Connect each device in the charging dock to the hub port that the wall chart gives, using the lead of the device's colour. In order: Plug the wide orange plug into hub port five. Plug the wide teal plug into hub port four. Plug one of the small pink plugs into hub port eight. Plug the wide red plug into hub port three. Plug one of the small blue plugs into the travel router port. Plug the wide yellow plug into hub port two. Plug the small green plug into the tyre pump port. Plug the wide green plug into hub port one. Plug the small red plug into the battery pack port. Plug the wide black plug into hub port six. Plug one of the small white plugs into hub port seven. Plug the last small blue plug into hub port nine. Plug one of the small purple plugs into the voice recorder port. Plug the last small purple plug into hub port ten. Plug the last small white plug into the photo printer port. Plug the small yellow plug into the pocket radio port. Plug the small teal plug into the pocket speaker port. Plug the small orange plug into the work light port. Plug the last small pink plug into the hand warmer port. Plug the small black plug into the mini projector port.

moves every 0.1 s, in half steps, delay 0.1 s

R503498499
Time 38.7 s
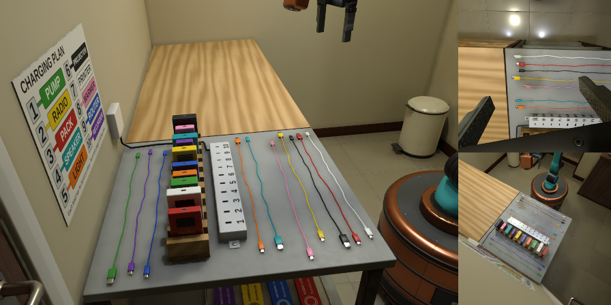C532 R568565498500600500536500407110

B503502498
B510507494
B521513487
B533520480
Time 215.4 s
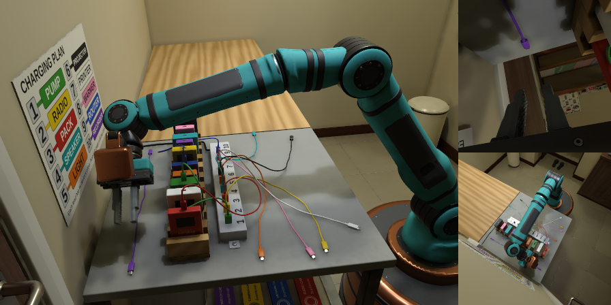C532 R441632385508558419600499509022

R500550498
R502524500
hold
hold
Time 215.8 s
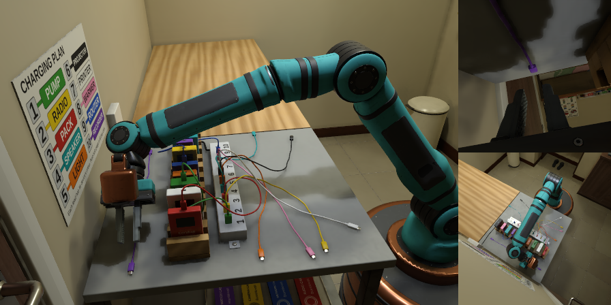C532 R441640384508558419600500510022

R502498500
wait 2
R503502494
R504508484
R505520470
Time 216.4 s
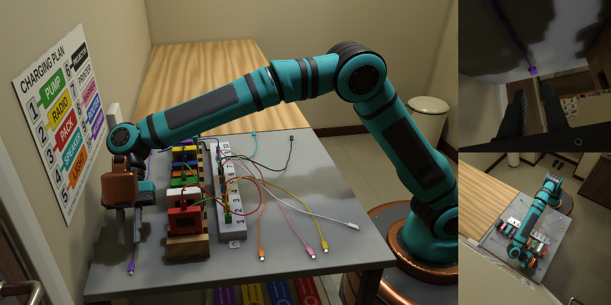C532 R441641383508558419600500510022

R508530461
R508536463
R505536472
R504530484
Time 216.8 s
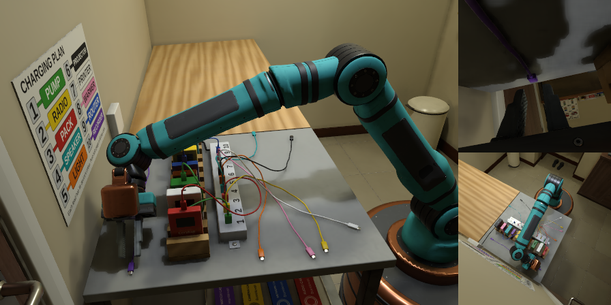C532 R442646378508558419600500510022

R503522492
hold
hold
R502500500
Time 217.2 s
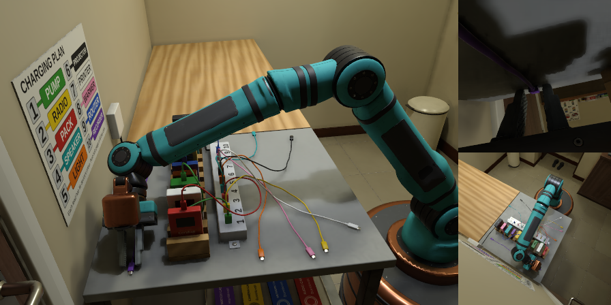C532 R442649377508558419600500510022

R502500500502500500478
hold
hold
hold
hold
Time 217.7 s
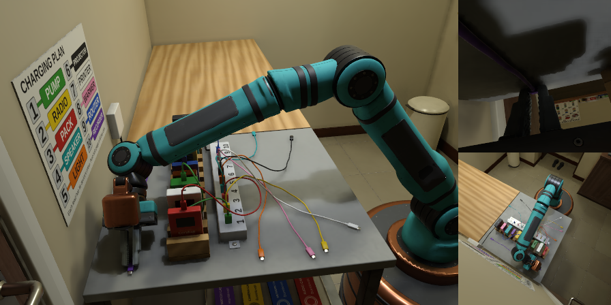C532 R442649377508559420600500510011

hold
R502490500
R502478500
R502450500
R502418500
R504386504502500500500
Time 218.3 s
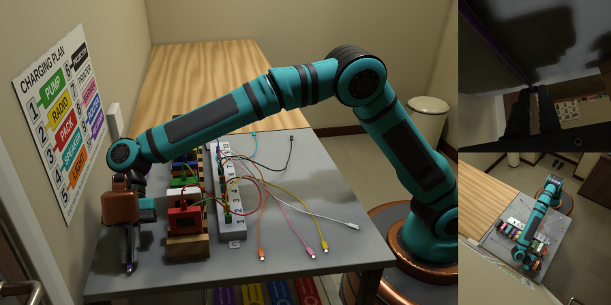C532 R442644377508559420600500510011

R507360513506500503500
R511348531518500504500
R519346552530500505500
R526358579546500505500
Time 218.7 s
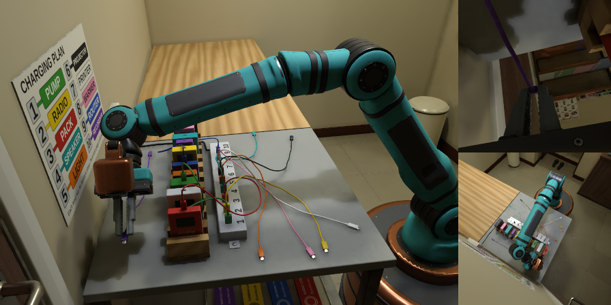C532 R443625379508563423600500510011

R534370604560500506500
R539386629574500507500
R544396645586500509500
R546410658592500509500
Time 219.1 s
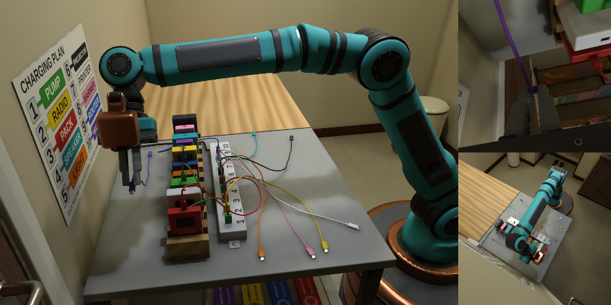C532 R448604398505587451599501510011

R549420664595500510500
R549440666597500510500
R551458668597500510500
R551484668597500510500
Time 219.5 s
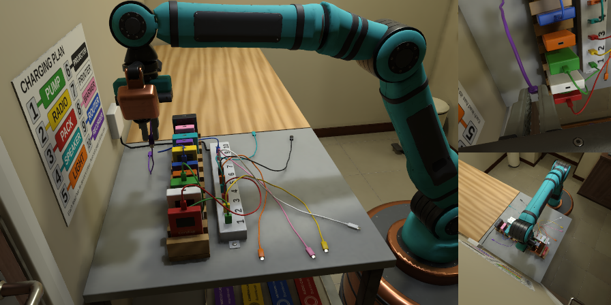C532 R456594423499600498599501510011

R549504666596500508500
R545526649588500507500
R539544627576500506500
R529564591556500506500
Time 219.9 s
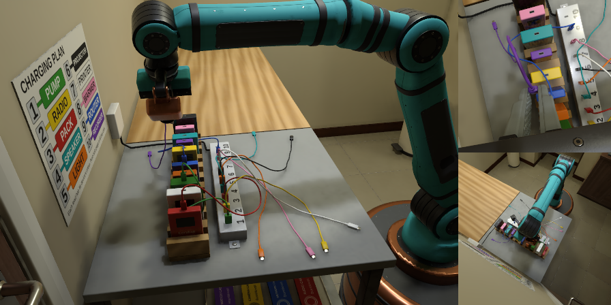C532 R463596447495590544599500510011

R520578560538498504500
R511582531
R507574515
R504556504504500500500
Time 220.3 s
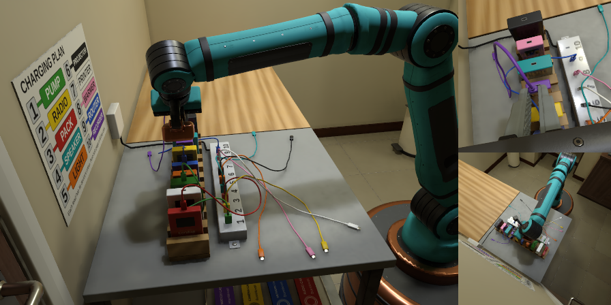C532 R465608454494581558599500511011

R504536502
R502520500
hold
R502502500
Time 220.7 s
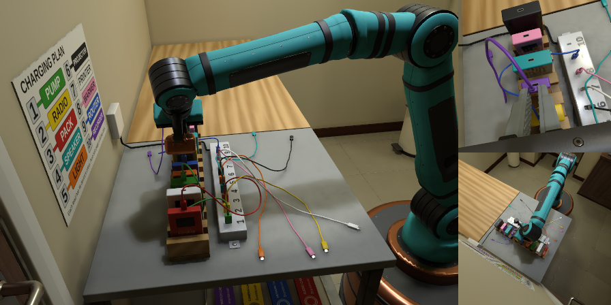C532 R465613454494581559599500511011

hold
hold
hold
hold
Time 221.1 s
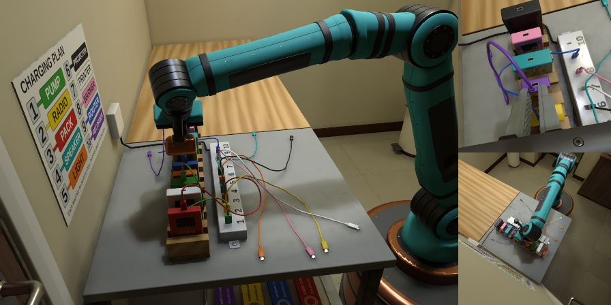C532 R465613454494581559599500511011

R502496502
R502496504
hold
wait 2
R502498500
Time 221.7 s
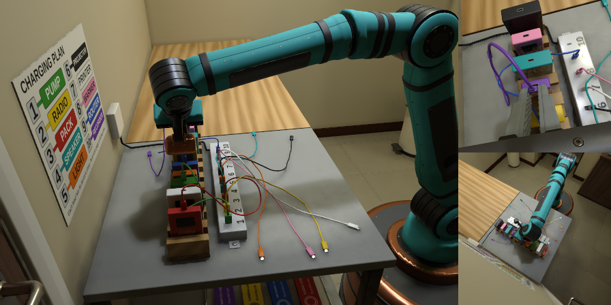C532 R465613455494581559599500511011

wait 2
R502500504
R501500508
R501502512
R500502514
R500502514
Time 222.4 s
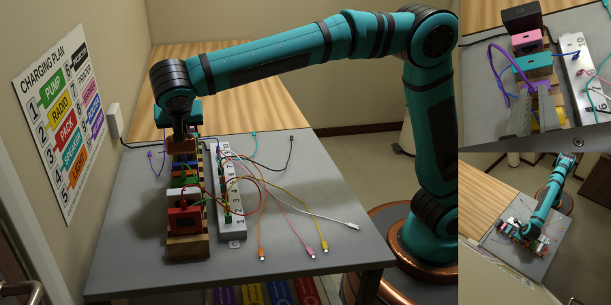C532 R465614456494581559599500511011

R500502514
R501504510
R501508506
R502512502
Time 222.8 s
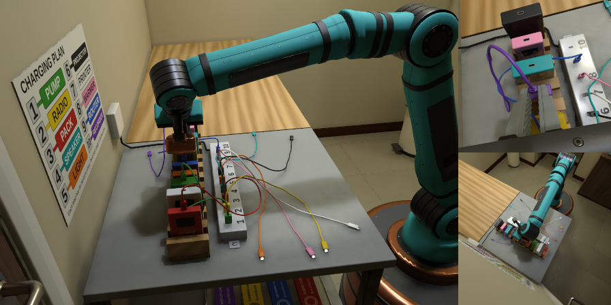C532 R465615458494581559599500511011

R502512500
R502512500
R502512502
R502516502
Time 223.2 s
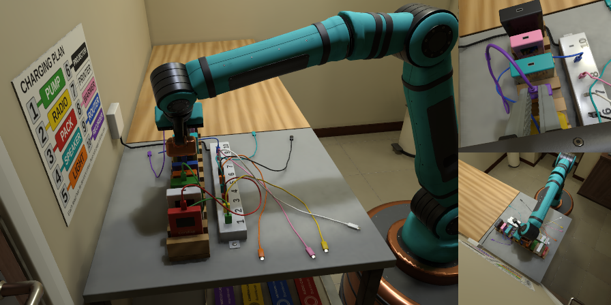C532 R465616458494581559599500511011

R502518504
hold
hold
R502506502
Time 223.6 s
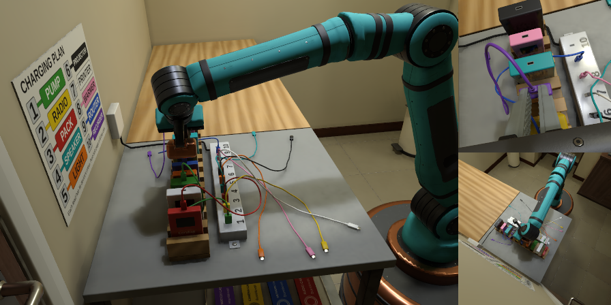C532 R465618458493580559599500511011

R502500500
hold
hold
R502498500500500500500
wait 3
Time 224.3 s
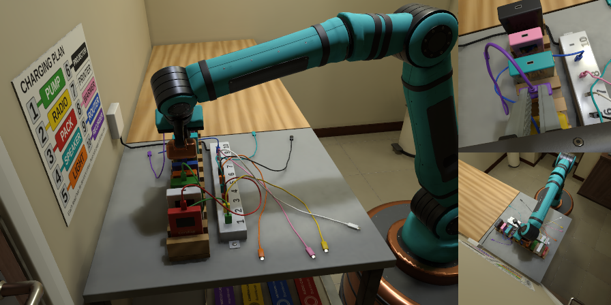C532 R465618458494580559599500511011

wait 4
R502498500500500500511
hold
hold
hold
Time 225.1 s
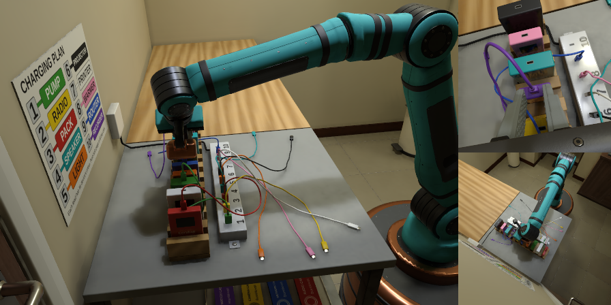C532 R465618457494580559599500511022

hold
R502492498
R503488494498500500500
R503472486
R505454476
R503428470500502502500
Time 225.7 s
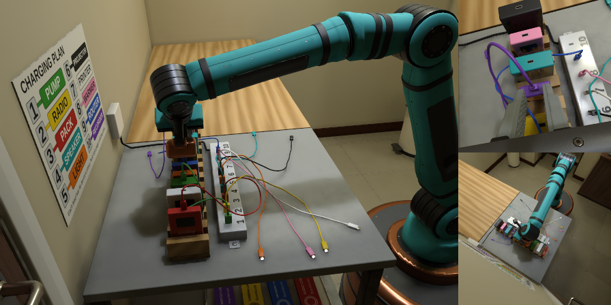C532 R465615456494581559599500511022

R503408470500506504500
R498400480501514512500
R491406493500526520500
R484426505501542532500
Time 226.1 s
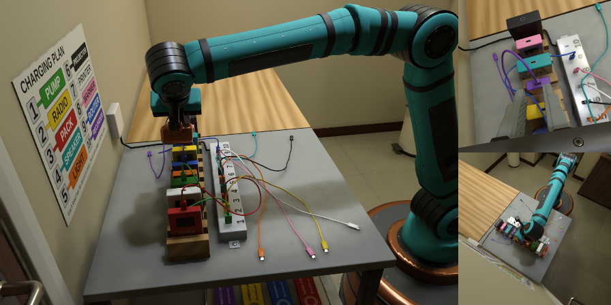C532 R465601452493580559600505505022

R475448513502556542500
R472468518504564552500
R470478521505568556500
R469484522503570560500
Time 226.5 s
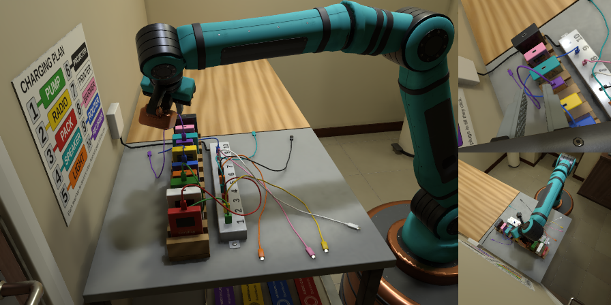C532 R460594454493578562592529474022

R469484521503570562500
R468484523503570561500
R468486521503568562500
R467488523502568562500
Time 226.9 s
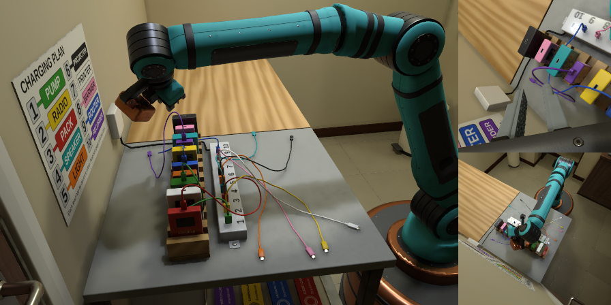C532 R455592457493575566562555445022

R469486522502566565500
R470486522502566565500
R468488520502566565500
R468494519502564566500
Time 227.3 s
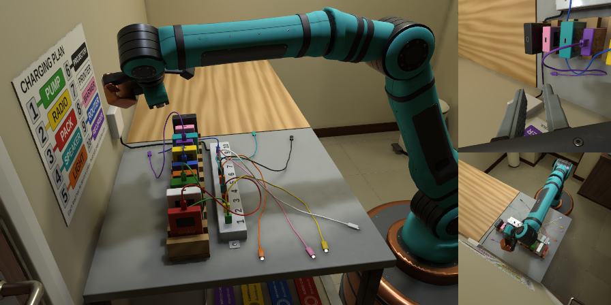C532 R450591460492572569523569431022

R468498521502564568500
R469506520502562568500
R468516522500562568500
R468522520500560569500
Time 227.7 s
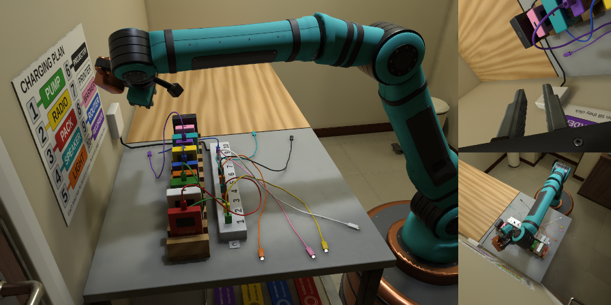C532 R445591463491568573473569432022

R468526520501560571500
R469530522502560572500
R468534522502560572500
R469538521500558572500
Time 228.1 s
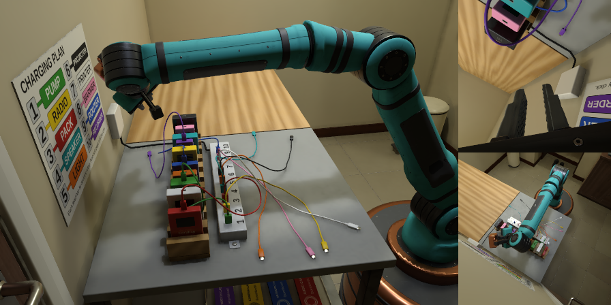C532 R439597467490564576426546452022

R470542521500556574500
R472556519499550567500
R476572516499544560500
R482582511498534546500
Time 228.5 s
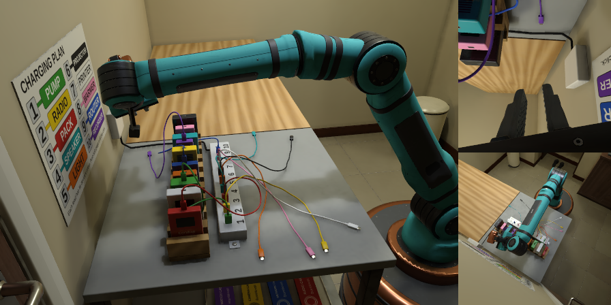C532 R434605470489560579404514476022

R488584507501522531500
R495574505501512516500
R498556502
R502534500500502502500
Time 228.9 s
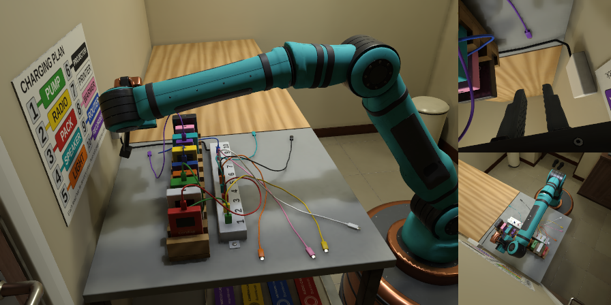C532 R433617471489558580401501486022

hold
hold
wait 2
R501504508
R500512518
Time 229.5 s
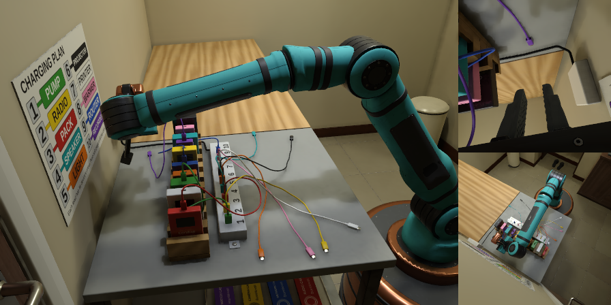C532 R433619471489559580401500487022

R497530536500498500500
R495548552500496500500
R494566560500494500500
R494578558
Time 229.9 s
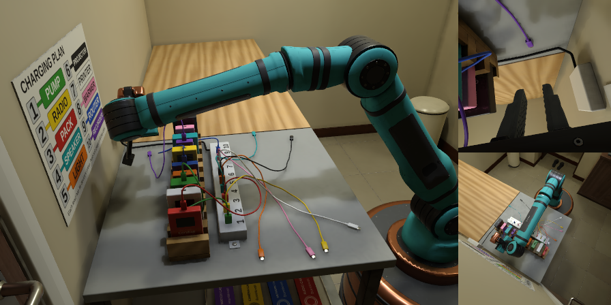C532 R432625476488559580401500485022

R495578544500496502500
R500572528
R502554514
R503536507
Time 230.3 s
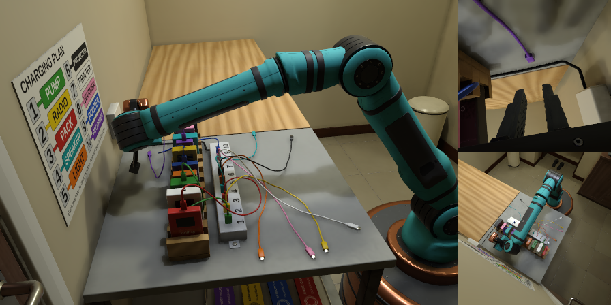C532 R431637483487558580401500483022

hold
hold
hold
R500498500
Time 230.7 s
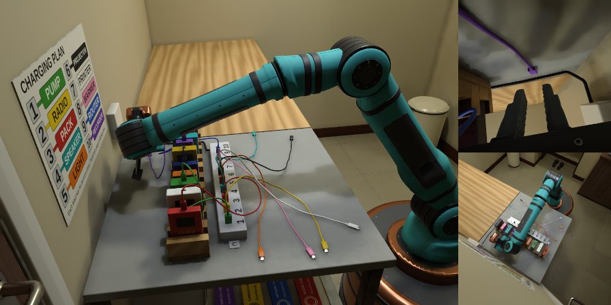C532 R431641483486559580401500483022

hold
hold
R501502506
R499508516
R497520530
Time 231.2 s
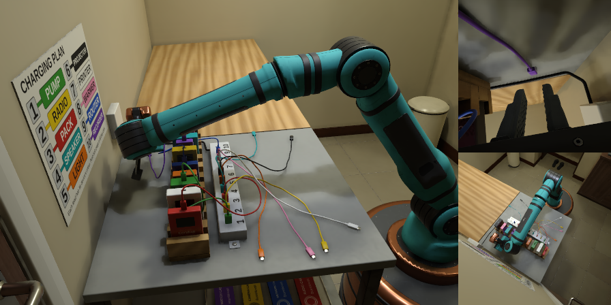C532 R431641484486559580401500483022

R495530540
R496536536
R497536528
R499528516
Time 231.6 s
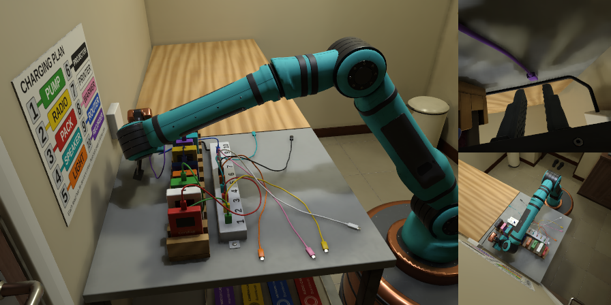C532 R430646489486559580401500483022

R500520510
R501510504
hold
hold
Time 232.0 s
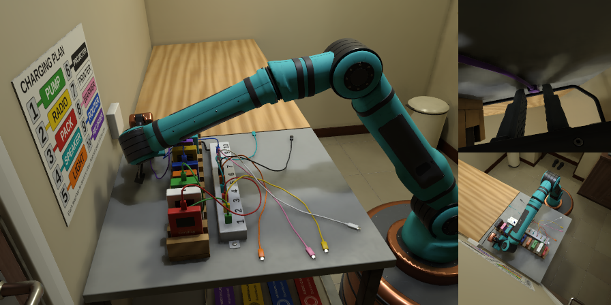C532 R430649491486559580401500483022

R500500500500500500478
hold
hold
hold
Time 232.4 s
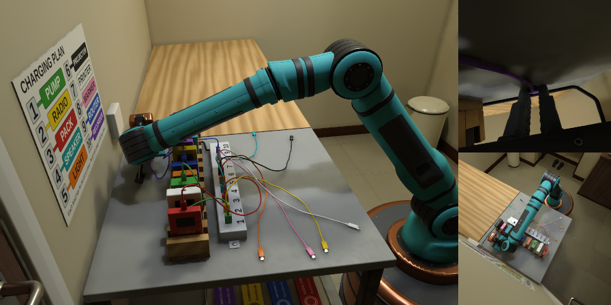C532 R430649491487558580401500483011

R502500500
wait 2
R502492500498500500500
R502480500
R502452500
R506422499498500500500
